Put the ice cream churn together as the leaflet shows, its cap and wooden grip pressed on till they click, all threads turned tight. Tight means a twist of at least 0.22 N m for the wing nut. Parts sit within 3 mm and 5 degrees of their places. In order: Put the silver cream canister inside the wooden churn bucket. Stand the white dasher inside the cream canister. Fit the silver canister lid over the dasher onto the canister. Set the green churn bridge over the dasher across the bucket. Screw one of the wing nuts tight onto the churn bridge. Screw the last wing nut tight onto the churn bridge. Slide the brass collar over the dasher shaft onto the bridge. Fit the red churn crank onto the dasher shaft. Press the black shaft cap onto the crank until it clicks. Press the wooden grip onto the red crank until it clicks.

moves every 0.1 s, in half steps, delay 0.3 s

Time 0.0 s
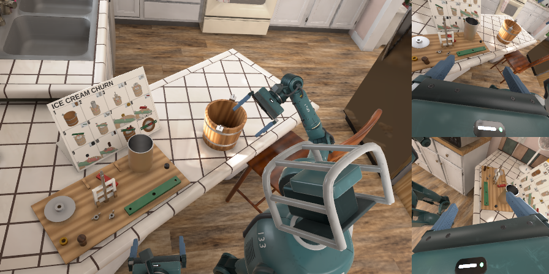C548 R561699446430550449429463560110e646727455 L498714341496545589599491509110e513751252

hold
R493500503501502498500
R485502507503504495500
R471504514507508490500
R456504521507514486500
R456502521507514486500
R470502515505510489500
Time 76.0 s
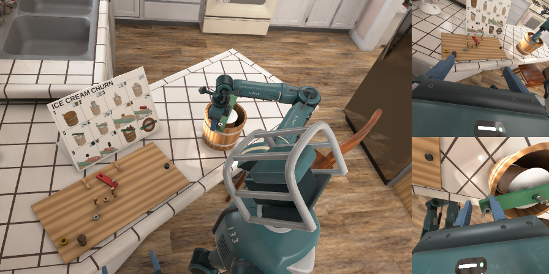C548 R544740479500600501531499595040e618684467 L480714326473545585593491535110e519750244

R536500484501472498500
R525500474500472500500e526502477
R516500467498472499500e519510487
R507502466498472499500
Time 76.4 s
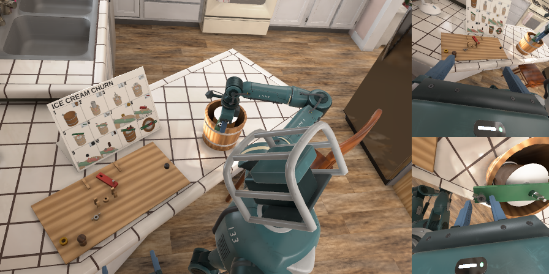C548 R552740476500600502510498599040e626682461 L481714326473545585593491535110e519751244

R493502471500472500500
R482500477500472500500
R473500486500470500500
R471500492500472500500
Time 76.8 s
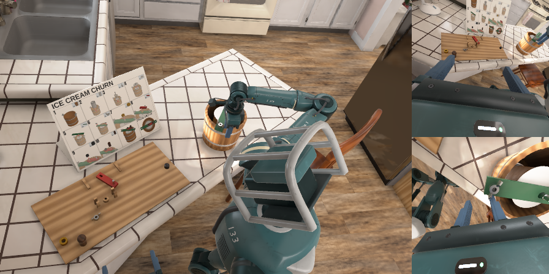C548 R554740470500600502489498599040e628683459 L481714326473545585593491535110e519750244

R470500498500472500500
R471500507500472500500
R478500521498472499500
R486500531500472500500
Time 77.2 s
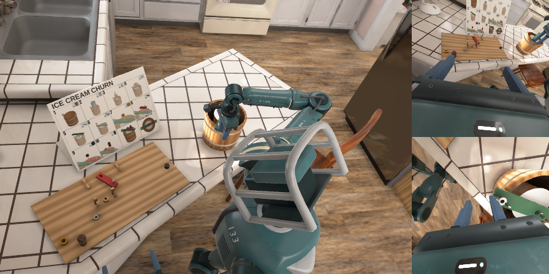C548 R548740468500600502468498595040e623684464 L481714326473545585593491535110e519750244

R498500535500470500500
R508500537500470500500
R520500534500472500500
R530500531502472501500
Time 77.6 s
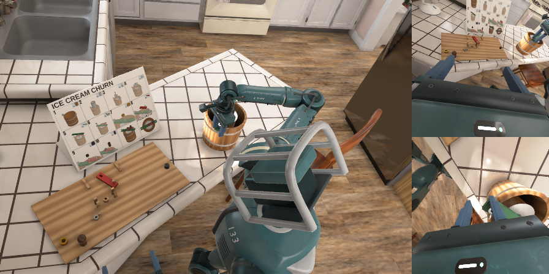C548 R545740473500600501448499586040e620686467 L481714326473545585593491535110e519750244

R535500527502472501500
R537500523500472500500e528504478
R536500508501472498500
R533500494501472498500
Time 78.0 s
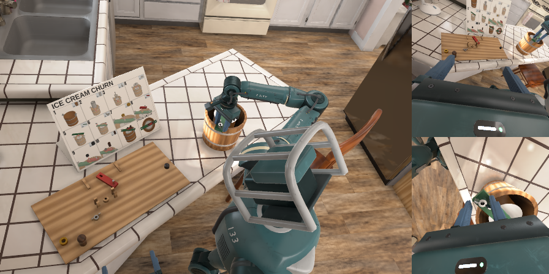C548 R551740480499600501431499573040e624685463 L481714326473545585593491535110e519750244

R531500483501472498500
R525500478498472499500
R511500474498472499500
R495500472500472500500
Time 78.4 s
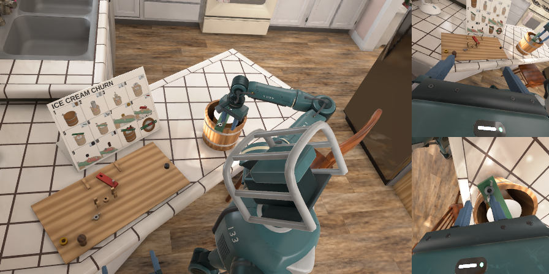C548 R558740480500600502417499556040e630685458 L480714326473545585593491535110e519750244

R489500470500472500500
R485500473500472500500
R478500482500472500500
R472502495498470499500
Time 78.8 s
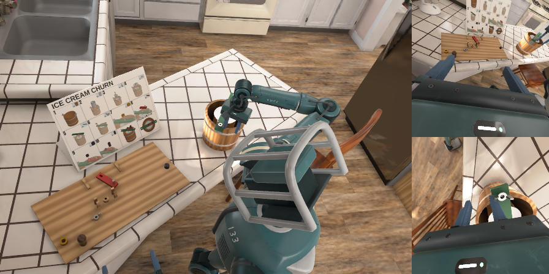C548 R558740474500600502407499538040e632685457 L481714326473545585593491535110e519750244

R467502506498470499500e473516532
R468502514500472500500e469514530
R476500524500472500500
R485500536500472500500
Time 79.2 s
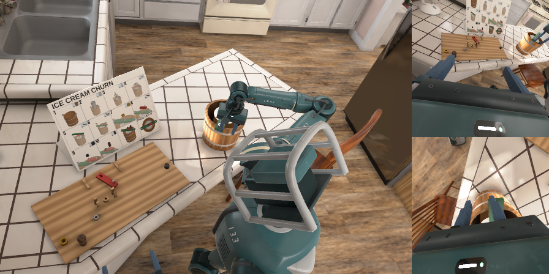C548 R553740472500600501401500517039e627687461 L481714326473545585593491535110e519750244

R492500543502472501500
R498500545502472501500
R505500542500472500500
R512500535501474498500
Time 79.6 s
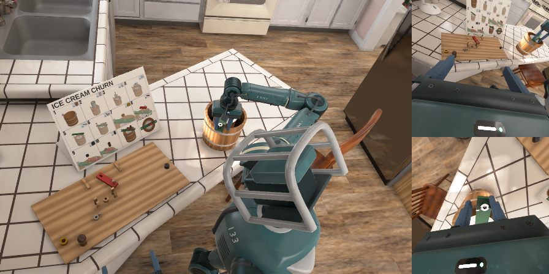C548 R549740479500600501400500496040e623688465 L481714326473545585593491535110e519750244

R510500521503484500500
hold
R500500503500500500500
hold
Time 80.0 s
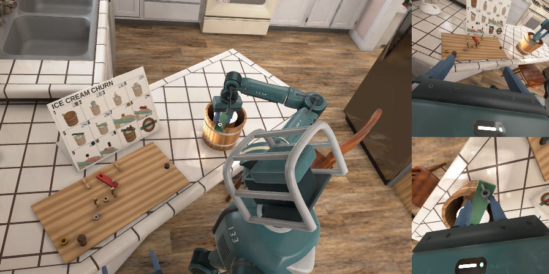C548 R551740486500600501402500478040e623688465 L481714326473545585593491535110e519750244

hold
R489500488
R481500475
R486500468
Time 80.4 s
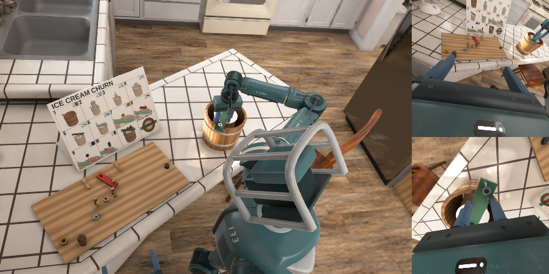C548 R550740486500600501403500478040e623688465 L481714326473545585593491535110e519750244

R496500468
R502500480
hold
hold
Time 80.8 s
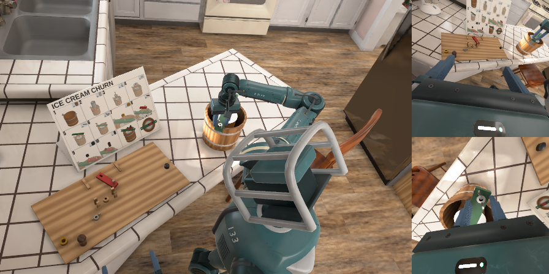C548 R548740480500600502402500478040e622688466 L481714326473545585593491535110e519750244

R498500499500500500460
hold
R500500500
hold
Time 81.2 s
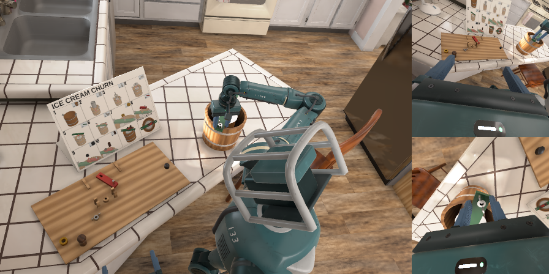C548 R548741479500600502402500478035e622688466 L481714326473545585593491535110e519750244

hold
hold
R502500501500506500500
R502500501500532500500e499506502
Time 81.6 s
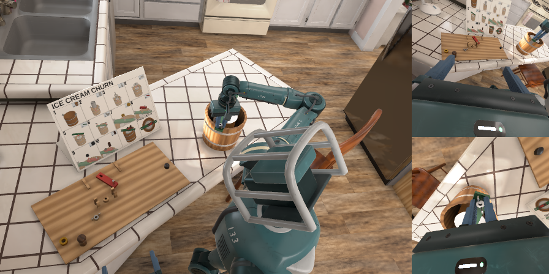C548 R548740479500600502403500478017e622688466 L480714326473545585593491535110e519750244

R502500501500564500500
R502500501500584500500
R502500501499592502500
R502500501500594503500
R502500501502594501500e501496498
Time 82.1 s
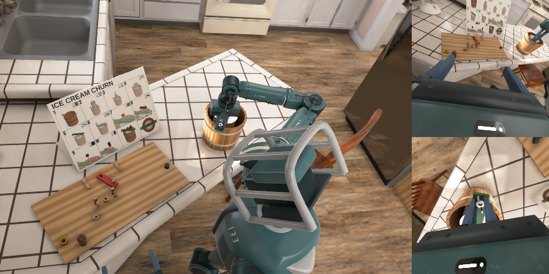C548 R548740479500600501400500509017e622688466 L481714326473545585593491535110e519750244

R502500501500594500500
R502500501499594502500
R500500500500594503500
R500500500502590501500e502492497
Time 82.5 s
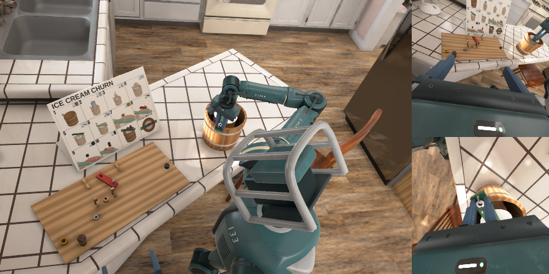C548 R548740479500600502429499571017e622686466 L481714326473545585593491535110e519750244

R499500502500570500500
R499500502500546500500
R500500503502526501500
hold
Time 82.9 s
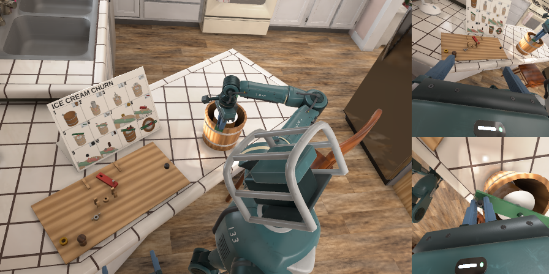C548 R548741479500600501487499599017e622685465 L481714326473545585593491535110e519751244

hold
R502500501502514501500
R502500501502524501500
R502500501502520501500
